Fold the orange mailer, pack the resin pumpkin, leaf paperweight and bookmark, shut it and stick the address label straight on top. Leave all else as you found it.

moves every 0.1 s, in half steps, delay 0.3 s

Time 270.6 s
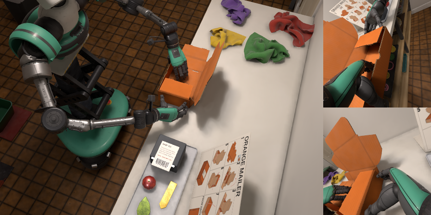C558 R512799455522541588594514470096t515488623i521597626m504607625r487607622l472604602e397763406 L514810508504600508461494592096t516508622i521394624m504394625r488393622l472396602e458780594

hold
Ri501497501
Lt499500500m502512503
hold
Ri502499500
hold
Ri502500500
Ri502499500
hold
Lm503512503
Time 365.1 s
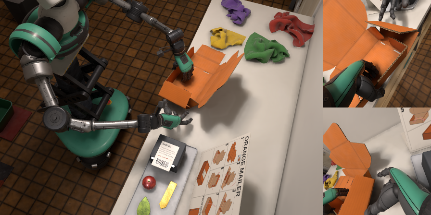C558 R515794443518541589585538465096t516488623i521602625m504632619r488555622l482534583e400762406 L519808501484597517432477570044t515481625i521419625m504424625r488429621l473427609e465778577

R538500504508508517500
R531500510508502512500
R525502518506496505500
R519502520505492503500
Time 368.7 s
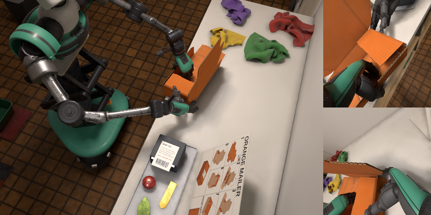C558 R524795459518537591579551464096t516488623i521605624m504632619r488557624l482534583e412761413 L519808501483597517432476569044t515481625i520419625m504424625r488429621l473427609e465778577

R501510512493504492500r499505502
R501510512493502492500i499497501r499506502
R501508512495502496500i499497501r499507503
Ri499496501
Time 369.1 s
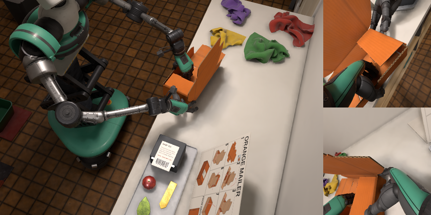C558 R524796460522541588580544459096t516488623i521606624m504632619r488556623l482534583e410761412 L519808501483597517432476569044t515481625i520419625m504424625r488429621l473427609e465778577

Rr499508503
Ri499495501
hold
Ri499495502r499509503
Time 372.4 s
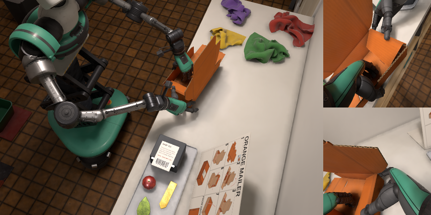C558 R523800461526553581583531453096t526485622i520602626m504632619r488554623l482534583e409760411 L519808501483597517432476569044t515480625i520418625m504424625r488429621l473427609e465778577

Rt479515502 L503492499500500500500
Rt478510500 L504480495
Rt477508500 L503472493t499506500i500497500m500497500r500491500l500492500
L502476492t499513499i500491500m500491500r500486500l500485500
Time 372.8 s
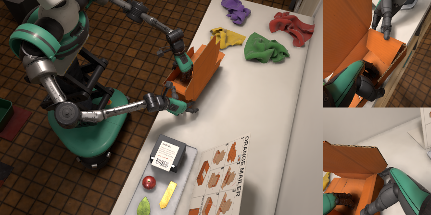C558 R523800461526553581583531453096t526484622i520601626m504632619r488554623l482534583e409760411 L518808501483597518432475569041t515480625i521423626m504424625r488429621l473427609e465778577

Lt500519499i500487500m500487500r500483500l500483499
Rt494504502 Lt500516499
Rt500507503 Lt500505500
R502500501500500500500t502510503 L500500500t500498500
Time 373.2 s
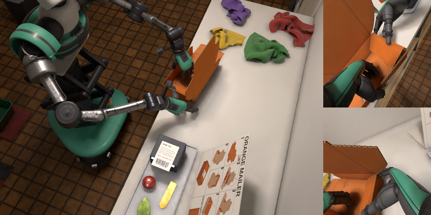C558 R524800462526553581582532453096t524484622i520602626m504632619r488554623l482534583e409760411 L519803500483597517432476569050t515486625i521420626m504421625r488421621l472419610e466776576

Rt503514504r500499500
Rt502515504
Rt499509503r501498500 Lt500498500
Rt492502501r501498500
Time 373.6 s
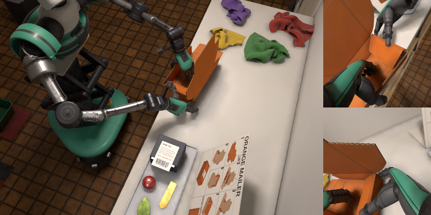C558 R523801462525553581582533453096t529485622i520602625m504632619r488556624l482534583e409760411 L518803500483597517432475569072t515498624i521411626m504411625r488410621l472408608e466776575

hold
Rt487492498
R497508501t482487496 Lt500498501
R495518502495500496500t479488495 L501502498499500497500
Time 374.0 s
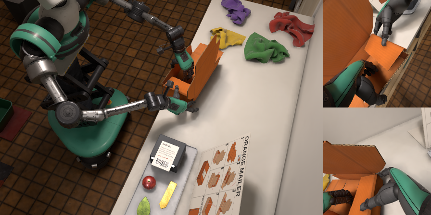C558 R524800462526553581582533453096t531494625i520601626m504632619r488555624l482534583e410760411 L518803500483597517432476569070t515497624i521411626m504411625r488410621l472408608e466776576

R493524501494498495500t480492496 L501504498
R492524503r500502501 Lt501497500
Rt480501499r500503501
Lt501497500
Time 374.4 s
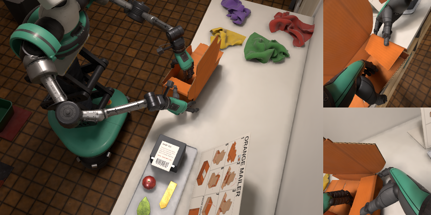C558 R524800462527553580582531452096t528485622i520600626m504632619r489552624l482534583e409760411 L519803500483597517432476569071t515497625i521411626m504411625r488410621l472408608e466776576

hold
L503500499498498499500t500503501i500494500m500494500r500494500l500495498
L504496497494494499500t500511500i500489500m500489500r500488500l500491496
L506492496490492498500t501517498i500486499m500484500r500484500l500490495
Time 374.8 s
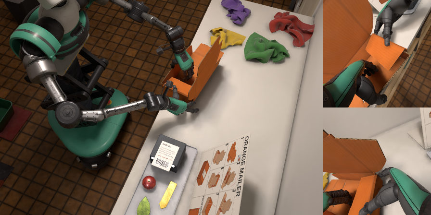C558 R524801462527554580582531452096t529483621i520600626m504632619r489552623l482534583e409761411 L519803500484597517432477569070t515496624i521411626m504411625r488410621l472408608e466776576

L505492494488490497500t501515496i500490498l499492496
L505492494488490497500t500510496
L504492495487490499500t500502499l500498499
Rt480503500 L507490494487490499500t500498501
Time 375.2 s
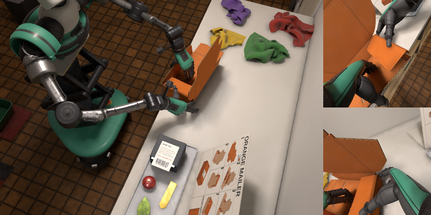C558 R524801462527554580582531452096t529483621i520601626m504632619r489552623l482534583e409761411 L519803499484598513429480568093t515508624i521399625m504400626r487398622l472400605e465777577

L506492496488488497500t502496502
Rr500501500 L502492490488488497500t501496502
Rt480503501 L498496481489490499500t499496501
L493500472488490503500t498498500
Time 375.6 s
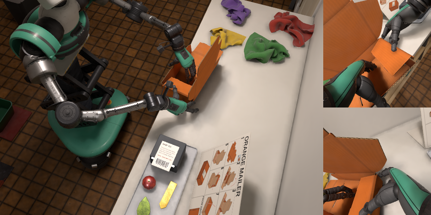C558 R524801462526554580582531452096t529482620i520600626m504632619r489553624l482534583e409761411 L520801498485599503424487564096t516517621i521394624m504394625r487393622l472396602e464779578

L490500469486490502500
L488500468487490500500t501500500
Rr500499500 L488502468487490500500
Rt483504501r500500501 L490506469488490501500t506498502
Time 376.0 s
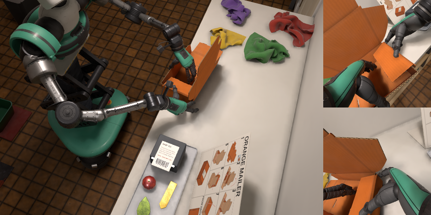C558 R524801462526553580582531452096t529482620i520600626m504632619r489553623l482534583e409761411 L520800494486599493419492559096t514512623i521394624m504393625r487393622l472396602e462781577

Rt485505501 L490514473492494503500t507496502
L489522475495496502500t509492503
L489530477496498503500t511486506
L491536481496498503500t509482507
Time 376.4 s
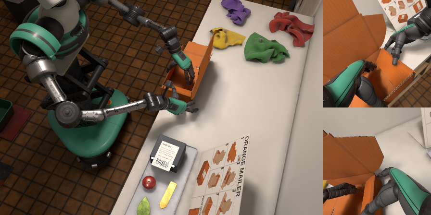C558 R523801462526554580582531452096t524481620i520600626m504632619r489552623l482534583e409761411 L518799489486598483416497554096t510518620i521394624m504393625r487393622l472396602e460783576

L495530482495498502500t506480508
L494528484t504480507
L495528482496500500500t499480507
L497526483497500501500t497478507
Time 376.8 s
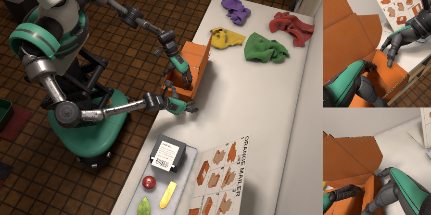C558 R523801462526554580582531452096t523482621i520600626m504632619r489553624l482534583e409761411 L515802485484597480415497553096t519522619i521394624m504393625r487393622l472396602e459785574

R501520503 L501522487499500502500t496479506i501502501
Lt495481505
Lt495482504i501503501
Lt495483504
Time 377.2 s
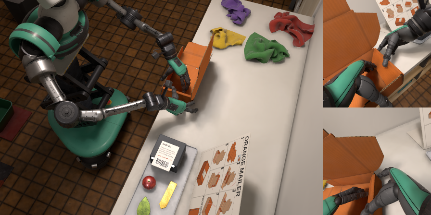C558 R523801461527554580582530452096t524483621i520600626m504632619r489554624l482534583e409761411 L513804482483596477415498553096t521515622i520393623m504393625r487393622l472396602e457787574

L506516496501498503500t495485503
R500520504501494498500 L499514497501496503500
R499520506501492498500 L491510500502494501500i501501500
R497520505501492498500 L487506500502492501500t498492502
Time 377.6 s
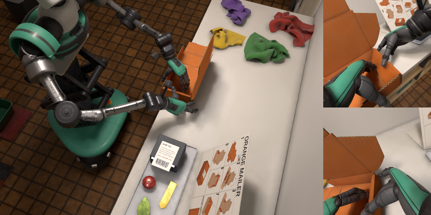C558 R523801461527555579582530451096t524483621i519600626m504632619r489554624l482534583e409761411 L512804482484596476415499553096t517509624i521395624m504393625r487393622l472396602e456787574

R495518506501490498500 L487504499501492503500t499497501
R495518506499490497500 L490506493501494503500t500501500
R495518506499490497500 L494510489501496503500t501504499i501503501
R496518505499492497500 L495512487499496502500t502506499i501505502
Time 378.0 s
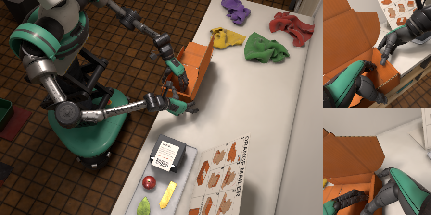C558 R523801461525554580583530454096t525482620i519600626m504632619r489553624l482534583e409761411 L510805482485596475413498549090t513500626i521395624m504393625r487393622l472396602e455789575

R494518504501492498500 L496512485499496502500t502506498i500506502
L494514484499496502500t502505499i500506502
Ri500498501 L495512487t502504499i500506501
L497512492502498501500i501505501
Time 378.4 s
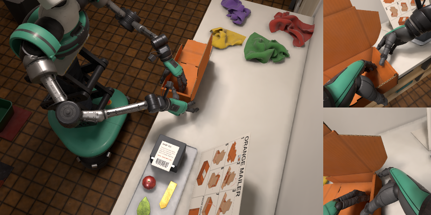C558 R523801461521555581585530457096t525482621i519601626m504632619r489553624l482534583e410761411 L509805481485595474410498544094t513504625i521396624m504393625r487393622l472396602e454790573

Lt501500500
Li502505502
Lt501499500i502504501
hold
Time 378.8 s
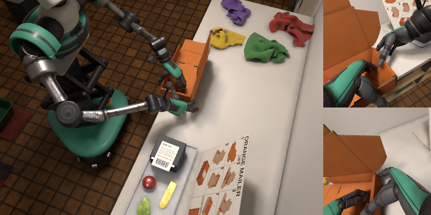C558 R523801462520554582586531459096t525482621i520601626m504632619r489553624l482534583e410761412 L508806479486595473409498542096t515512623i520400625m504393625r487393622l472396602e453790572

Lt501498500
Lt500498501i502502501
Lt500497501i502503501
hold
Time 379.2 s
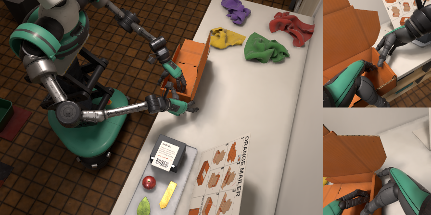C558 R523801462520554582586531459096t525482621i520601626m504632619r489553624l482534583e410761412 L508806479486595473409498541096t516512623i520402626m504393625r487393622l472396602e453790572

Lt500496501i502502500
hold
Li502501500
Lt500498500i502503501
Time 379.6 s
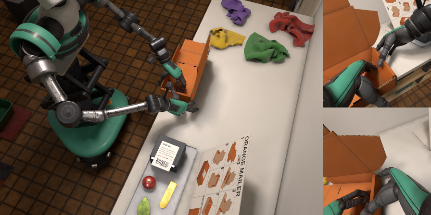C558 R523801462520554582586531459096t525482621i520601626m504632619r489553624l482534583e410761412 L508806479486595473409498541096t516511623i520402626m504393625r487393622l472396602e453790572

hold
Lt500498500
hold
hold
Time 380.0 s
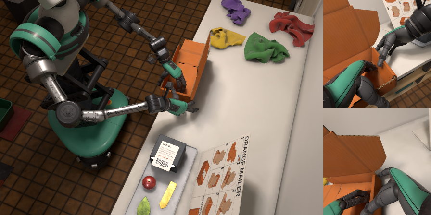C558 R523801462520554582586531459096t525482621i520601626m504632619r489553624l482534583e410761412 L508806479486595473409498541096t516509623i521402626m504393625r487393622l472396602e453790572

L496508494t499500500
R497518505 L494508489i503502501
R498518508 L493508486i503502500
L493506481
R498518510 L492506483i503501500
Li504502501
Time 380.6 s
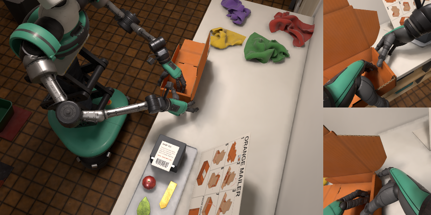C558 R523801462520554582586531459096t525482620i520601626m504632619r489553624l482534583e410761412 L508806478486595473409498541095t515508623i520402626m504393625r487393622l472396602e453790572

Lt501499500i505504502
Li505503501
Lt501500500i506502500
Li506501500
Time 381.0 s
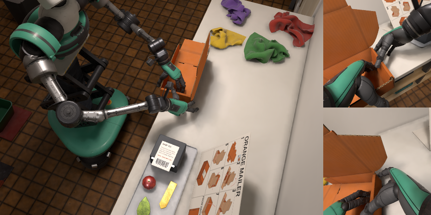C558 R523802462520555581586531459096t525481620i520600626m504632619r489552624l482534583e410761412 L507806477486595473408498540096t515508623i519401626m504393625r487393622l472396602e453790570

Lt501500500i507501500
hold
L496506489i508502501
L494504484
R499520513 L492504479i507503501
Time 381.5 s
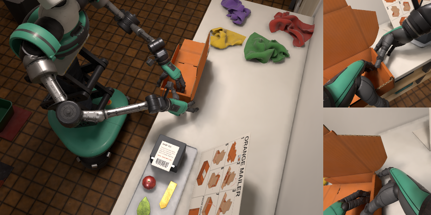C558 R523802462520555581586531459096t525481620i520600626m504632619r489552624l482534583e410761412 L507806477486595473408498540096t515509623i519401626m504393625r487393622l472396602e453790570

R500520515 L489504475i508503501
L491504476
Li509503501
hold
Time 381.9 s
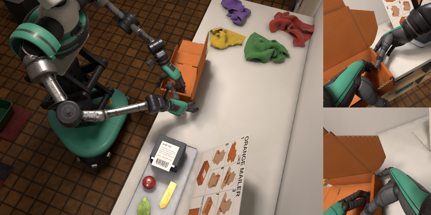C558 R523802461520555581586530459096t525481620i520600626m504632619r489552623l482534583e410761412 L507807476486595473408498540096t516509623i519402626m504393625r487393622l472396602e453790570

hold
Li510502501
Li511502501
Lt500499500
Li512501500
R499520517 L492504479
R500520520 L490504473i513500500
L488504470e509492491
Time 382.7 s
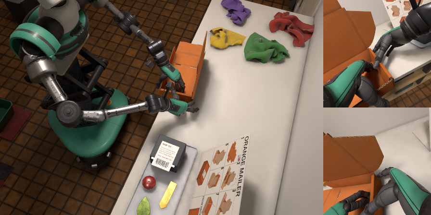C558 R523802461520555581586530459096t525480620i520599626m504632619r489552623l482534583e410761412 L507807476487596473408498538095t516508623i518403626m504393625r487393622l472396602e453790569

R501522522 L488502468e513488495
R501522522502498496500 L489502471t499500500i514500500
hold
hold
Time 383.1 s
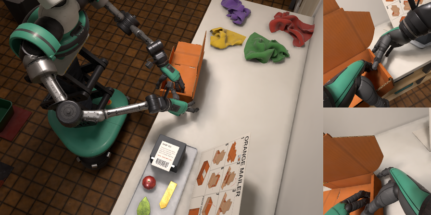C558 R523802461520555581586530459096t524480620i520599626m504632619r489552623l482534583e410761412 L506807474487596474407498538095t516508623i518402626m504393625r487393622l472396602e453790568

Li516499500
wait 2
Lt501500500i517499499
Li518499499
Li518498499
Li518499500
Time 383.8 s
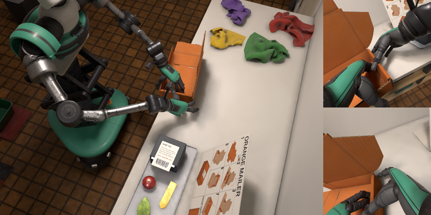C558 R523802461519555581586530459096t524480619i520599626m504632619r489552623l482534583e410761412 L506807474487596474407497537095t515508623i518403626m504393625r487393622l472396602e454789568

Li519500500
hold
Li519501500
hold
Lt501500500
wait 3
Li519500500
hold
hold
Li519499499
hold
Li519498499
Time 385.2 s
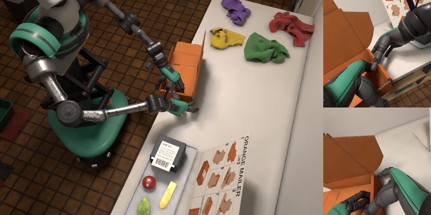C558 R523802461519555581586530459096t524480619i520599626m504632619r489552623l482534583e410761412 L506807474487596474407497537095t516508623i518403626m504393625r487393622l472396602e454789568

Li519499500
Li519500500
Li519499499
Li519498499
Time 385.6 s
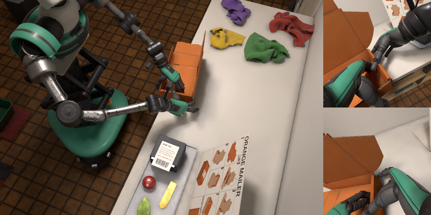C558 R523802461519555581586530459096t524480619i520599626m504632619r489552623l482534583e410761412 L506807474487596474407497537095t516508623i518402626m504393625r487393622l472396602e454789568

Li519497499
Li519499500
Li519498499
hold
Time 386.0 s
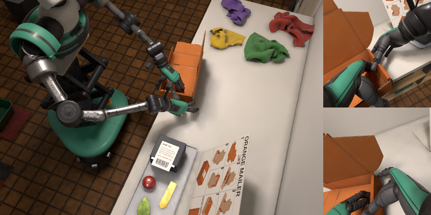C558 R523802461519555581586530459096t524480619i520599626m504632619r489552623l482534583e410761412 L506807474487596474407497537095t516508623i518402626m504393625r487393622l472396602e454789568

Li520497498
hold
hold
Li519498499
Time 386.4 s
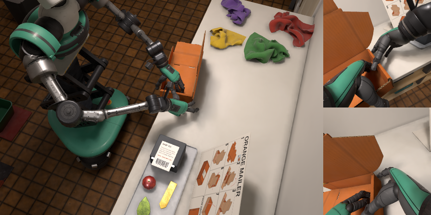C558 R523802461519555581586530459096t524480619i520599626m504632619r489552623l482534583e410761412 L506807474487596474407497537095t516508623i518402626m504393625r487393622l472396602e454789568

Li519499500
Li519500500
Li519501500
hold
Li518501500
Li518502501
Li518503501
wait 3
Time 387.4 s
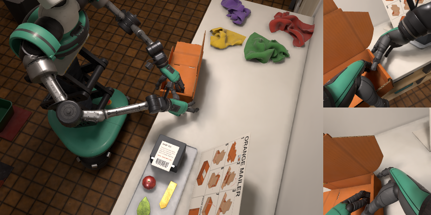C558 R523802461519555581586530459096t524480619i520599626m504632619r489552623l482534583e410761412 L506807474487596474407497537095t516508623i518402626m504393625r487393622l472396602e454789568

hold
Li518502500
hold
hold
Li518502500
hold
hold
hold
Li518503501
Li518504501
L490504478
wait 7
Li518503500
hold
hold
Li517505502
Li517506502
Li518504500
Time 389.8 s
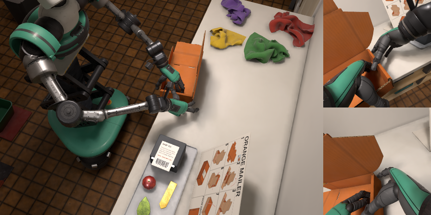C558 R523802461519555581586530459096t524480619i520599626m504632619r489552623l482534583e410761412 L506807474487596474407497537095t516508623i518403626m504393625r487393622l472396602e454789568

Li518502500
Li519499499
Li519497498
Li520495498
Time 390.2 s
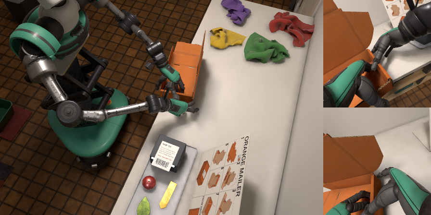C558 R523802461519555581586530459096t524480619i520599626m504632619r489552623l482534583e410761412 L506807474487596474407497537094t516508623i518404627m504393625r487393622l472396602e454789568

Li520494497
Li520492497
Li521490496
Li521489495
Li522488495
Li522486494
Li522485493
Li523484493
Li523483492
Lt501500500i523482492
Li524482491
